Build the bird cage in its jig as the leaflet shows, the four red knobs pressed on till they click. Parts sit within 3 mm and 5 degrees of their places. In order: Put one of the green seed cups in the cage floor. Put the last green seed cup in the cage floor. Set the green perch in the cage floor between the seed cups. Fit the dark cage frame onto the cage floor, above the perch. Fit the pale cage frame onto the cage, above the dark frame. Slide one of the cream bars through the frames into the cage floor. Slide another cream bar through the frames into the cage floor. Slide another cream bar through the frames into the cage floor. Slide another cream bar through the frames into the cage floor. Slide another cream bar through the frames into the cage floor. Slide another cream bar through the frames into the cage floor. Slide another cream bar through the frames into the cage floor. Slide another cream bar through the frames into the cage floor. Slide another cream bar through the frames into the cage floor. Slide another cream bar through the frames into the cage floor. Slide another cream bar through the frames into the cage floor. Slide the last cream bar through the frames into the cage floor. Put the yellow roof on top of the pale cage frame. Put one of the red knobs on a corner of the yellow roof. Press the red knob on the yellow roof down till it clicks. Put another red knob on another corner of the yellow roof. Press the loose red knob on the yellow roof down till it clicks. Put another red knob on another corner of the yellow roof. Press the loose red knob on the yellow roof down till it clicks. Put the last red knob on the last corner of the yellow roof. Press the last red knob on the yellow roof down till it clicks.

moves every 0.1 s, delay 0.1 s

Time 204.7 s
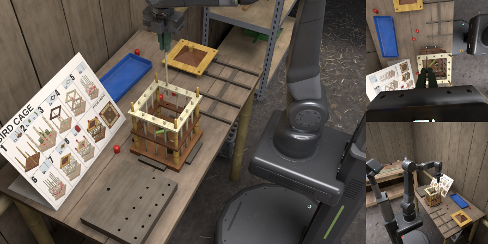C548 R488694494502600502589499454005e572612464

R501523499
R501519500
R501523500
R501530500
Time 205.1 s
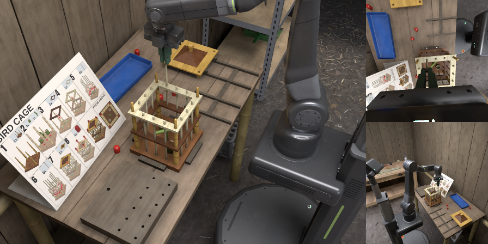C548 R488705494502600502589499454005e569613465

R500534500
R500534500
R501529500
R502521499
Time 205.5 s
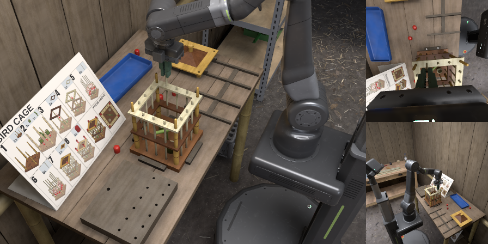C548 R488720494502600502589499454005e562615466

R501515499
R501510500
R501508500
R501507500
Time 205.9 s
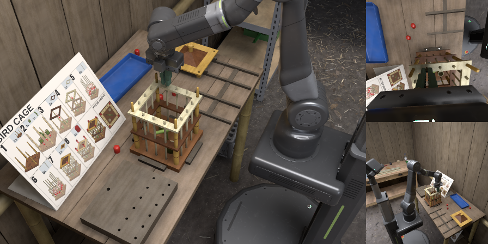C548 R488728494502600502589499454005e558616466

hold
hold
R501501500500500500516
hold
hold
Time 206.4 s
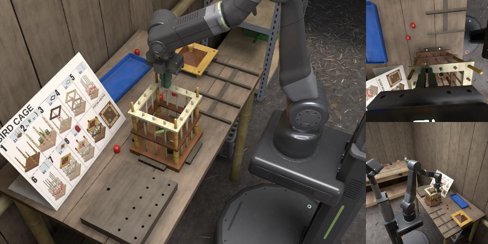C548 R488729494502600502589499454005e557616466

hold
R501498500
R501493500
R501488501
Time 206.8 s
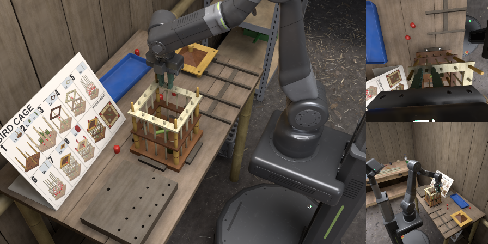C548 R488730494502600502589499454021e557616466

R502483504
R504481510
R507489521
R509500533
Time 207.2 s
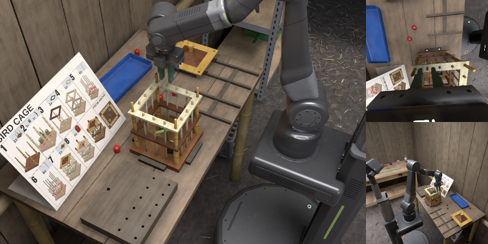C548 R489723496502600502589499454021e561615467

R511507543499500500500
R513509549
R514510551
R514510551
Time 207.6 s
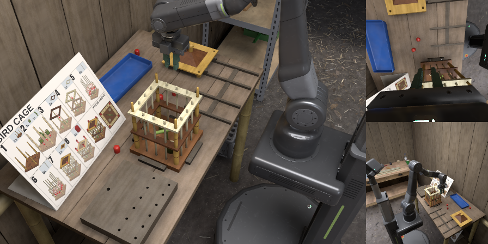C548 R493725513502600501589499454021e559616473

R514510551
R513510551500500501500
R514510551
R514510551
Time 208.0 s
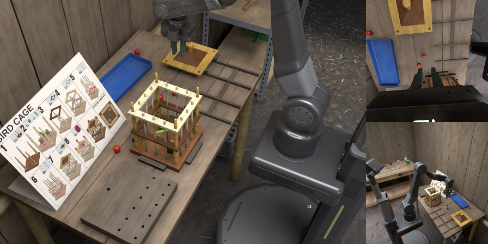C548 R498730536501600500589499454021e555620484

R513510551
R513510551
R514510550
R514510549
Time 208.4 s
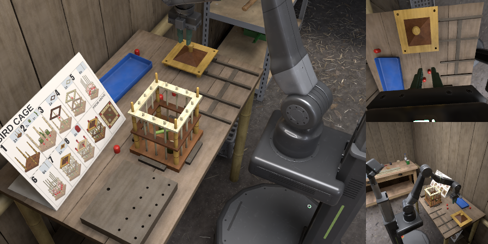C548 R503734556501600500589499454021e551625497

R513510546500500501500
R511512541
R508518529
R504524516
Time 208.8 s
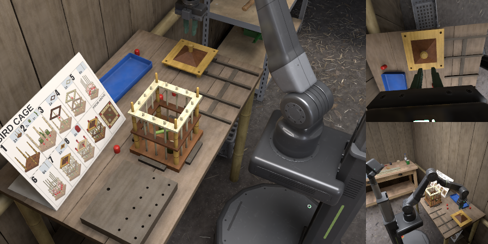C548 R509740580500600499589500454021e549633511

R502521505
R501514500
R501506499
R500501499
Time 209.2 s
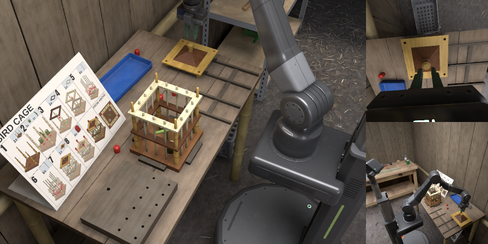C548 R511749584500600499589500454021e547638517

hold
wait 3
R500498498
hold
hold
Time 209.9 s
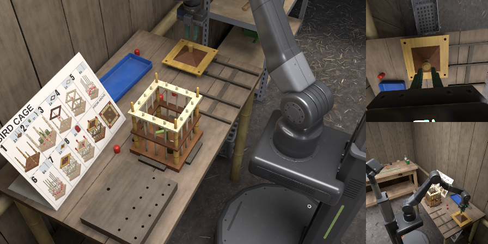C548 R510749584500600500589500454021e547638517

hold
R500503499500500500526
R500507499
R499513498
R499517498
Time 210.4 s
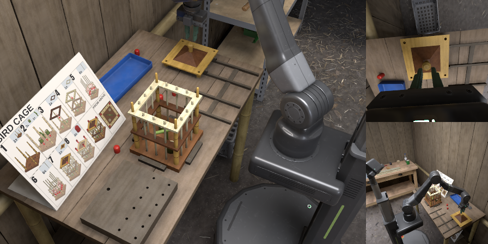C548 R510750584500600500589500454031e546639517

R499519499
R500518499
R501514499
R501509499
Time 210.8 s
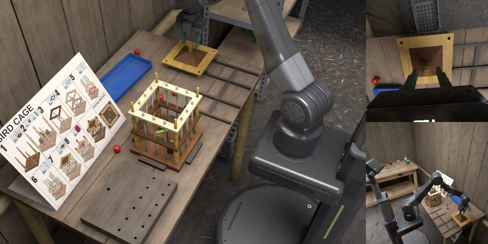C548 R510759584500600499589500454047e544642520

hold
hold
hold
R500499498501500500460
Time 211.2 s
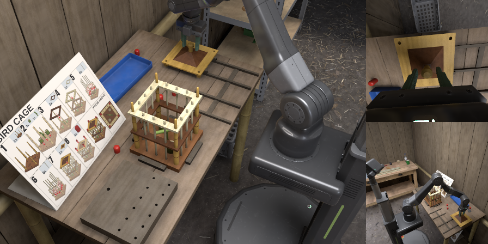C548 R510761584500600500589500454047e543643521

R500499499501500500460
R500499499500500500460
R501499499500500500467
hold
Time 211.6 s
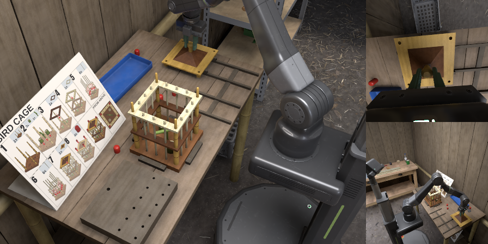C548 R510761584500600500589500454027e543643521

hold
R500496499
R500491499
R500480499
R500468498
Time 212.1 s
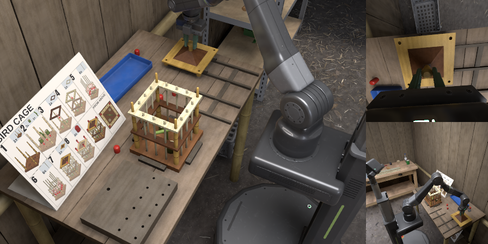C548 R510759584500600500589500454027e543643520

R500457496
R499450493
R496448487
R492449480
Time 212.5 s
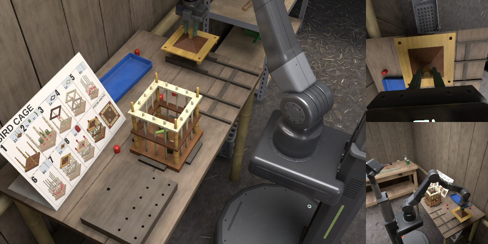C548 R509740582500600500589500454027e548635514

R490454472
R488460465
R485466459
R483472455
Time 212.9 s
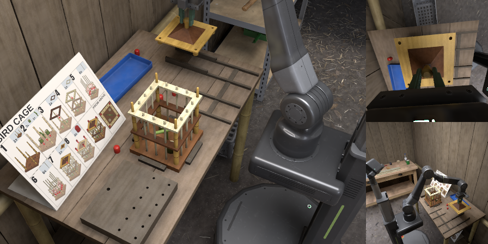C548 R504721569500600501589500454027e553626501

R482478453
R482481452
R482482451
R482481451
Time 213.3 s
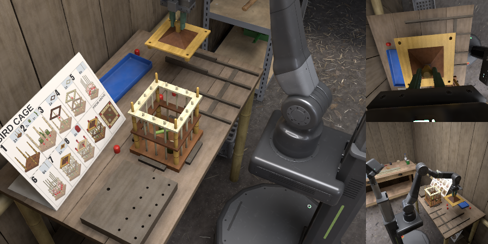C548 R496712549500600501589500454027e557620488

R482482451
R482482451499500500500
R482482452
R482482452
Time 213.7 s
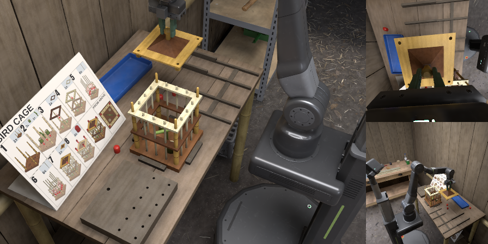C548 R488704527500600500589500454027e560617478

R482481451
R482481451
R482481452
R483482452
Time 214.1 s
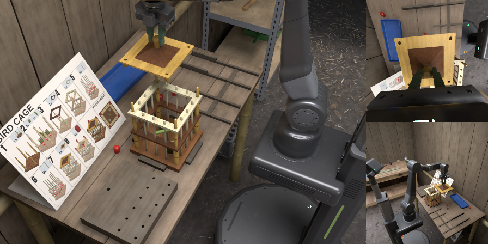C548 R480696506501600500589500454027e562615470

R483485454
R484492458
R488503467
R492516477
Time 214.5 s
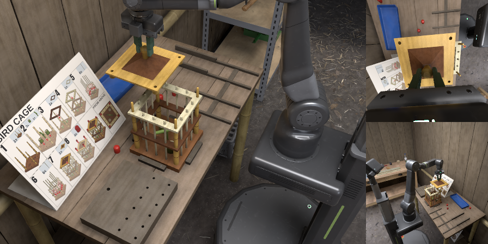C548 R472692487501600500589500454027e561615464

R496520487
R499517495
R501510499
hold
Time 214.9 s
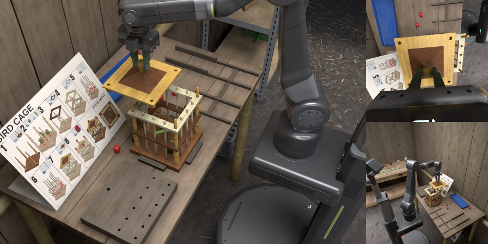C548 R470699482500600500589500454027e558616463

hold
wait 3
R502499501
hold
hold
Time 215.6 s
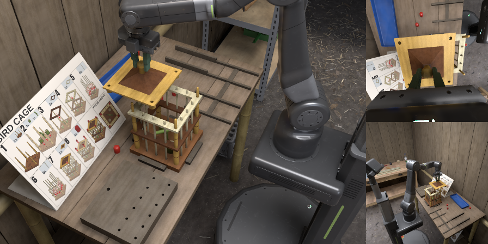C548 R471700482500600500589500454027e558616463

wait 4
R505499499
R510499496
R519499491
R526500487
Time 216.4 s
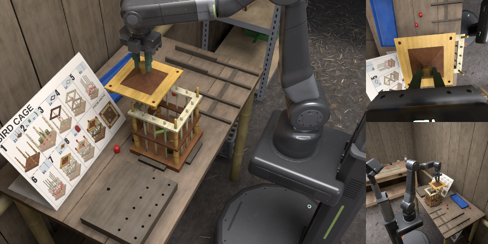C548 R472700481500600500589500454027e559615462

R530500485
R530501485
R523504489
R515506493500500500500
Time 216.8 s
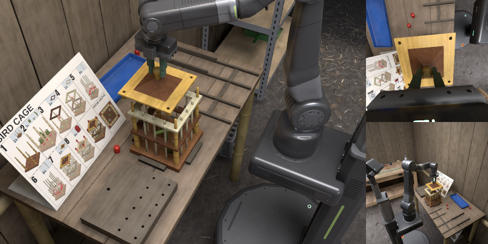C548 R484701475500600500589500454027e571612461

R507507497
R502507499
R500510500
R500514501
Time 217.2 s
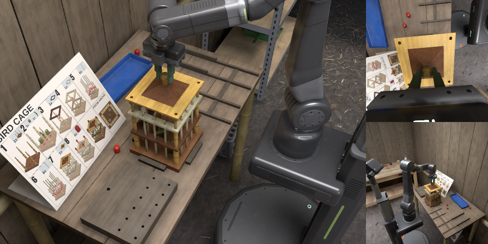C548 R488704473500600500589500454027e573612460

R501516501
R501516500
R501513500
R501508500
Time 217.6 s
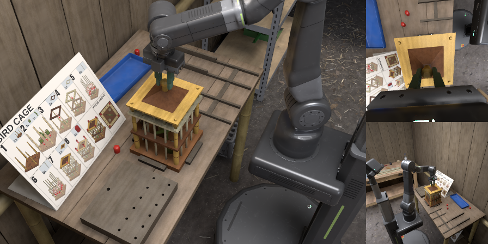C548 R488711473500600500589500454027e570612460

hold
hold
R501500500500500500515
hold
hold
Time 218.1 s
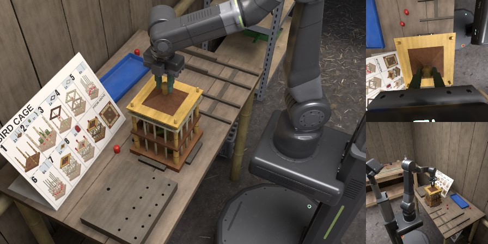C548 R488714473500600500589500454027e569613460

hold
hold
hold
R501499500
R501494500
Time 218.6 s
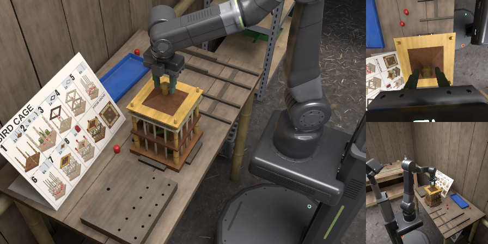C548 R488714473500600500589500454042e569613460

R501487500
R499479500
R496475500501500500500
R487482498502500499500
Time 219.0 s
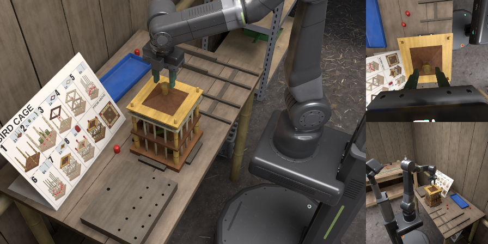C548 R487707473500600500589500454042e571612460

R476493495503500498500
R464502493505500498500
R455508491506500497500
R452513490506500497500
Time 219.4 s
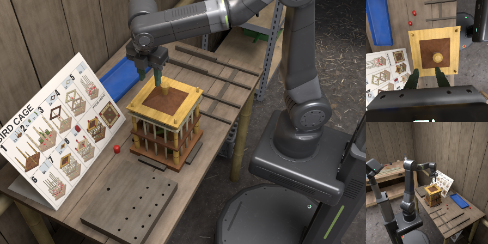C548 R475705471503600506589500454042e563614459

R452518490506500497500
R457524492505500498500
R462532493505500498500
R470540494504500499500
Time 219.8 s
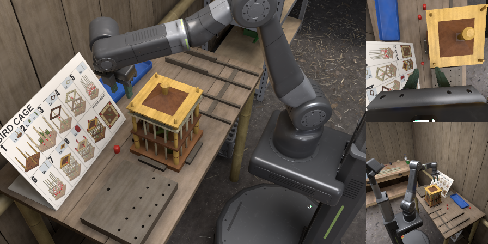C548 R454714466508599515589500454042e540625454

R478546496503500500500
R488550498501500500500
R494552499
R499553500
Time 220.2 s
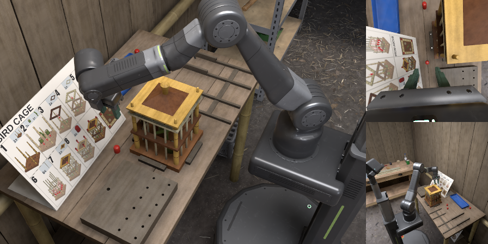C548 R445735464510598518589500454042e524636450

R501552500
R501546500
R501539500
R502527501
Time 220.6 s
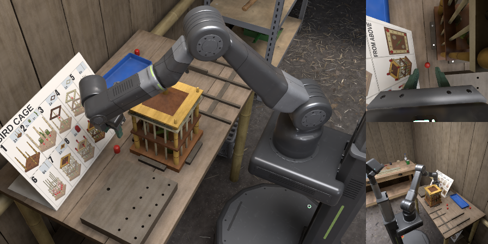C548 R445757464510598518589500454042e515645449

R502515501
R501506500
hold
hold
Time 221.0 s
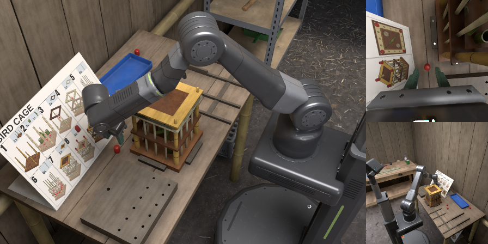C548 R445764464509598518589500454042e512649449

hold
R501502501
R501507501
R501514501
R501519500
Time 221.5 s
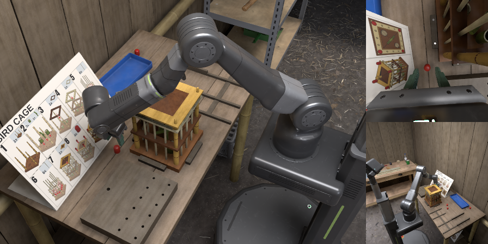C548 R445766465509598518589500454042e511650449

R501521500501499500500
R501520500
R501515500500500500500
R501509501
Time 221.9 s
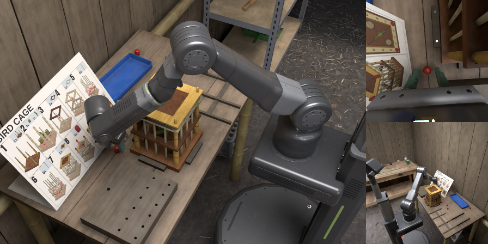C548 R445775464510598519589500455042e508655448

R501503501
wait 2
R501499500500500500460
R501500500500500500460
R501500500500500500460
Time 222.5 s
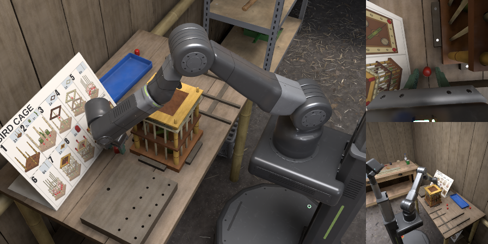C548 R445777465510598519589500454042e506656448

hold
R501498501500500501464
hold
R501498500500500500500
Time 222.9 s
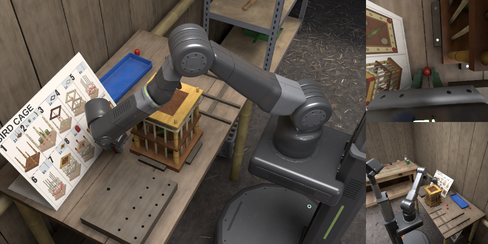C548 R445777464509598519589500455021e506656448

R501495500
R501489500
R502478500
R501469500
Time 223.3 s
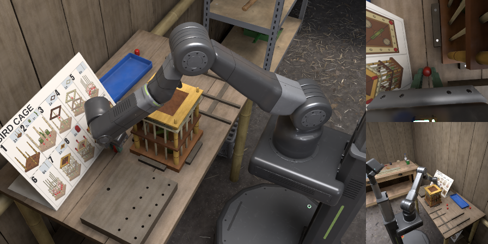C548 R445776464509598519589500455021e507655448

R501459501
R501453501
R502450500
R502449500
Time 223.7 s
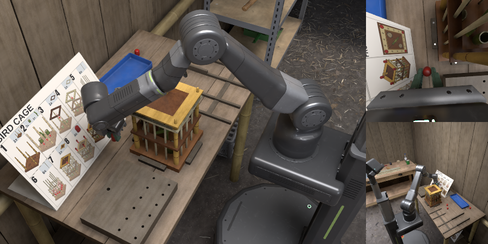C548 R445758465509598519589501455021e514646449

R502449500
R502450501
R506451501
R511451501
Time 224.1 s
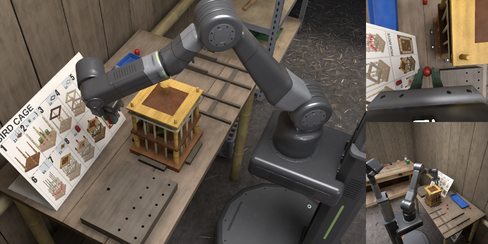C548 R445736464509598519589500455021e523638450

R520455501
R527461502
R530472502
R530483502
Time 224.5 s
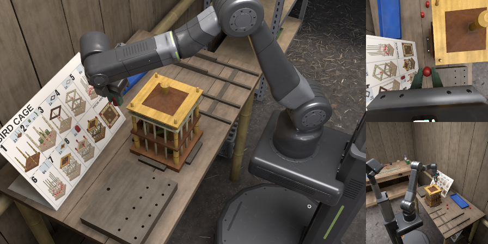C548 R453717465509598519589501455021e535628452

R523492502
R515497502
R508499501
hold
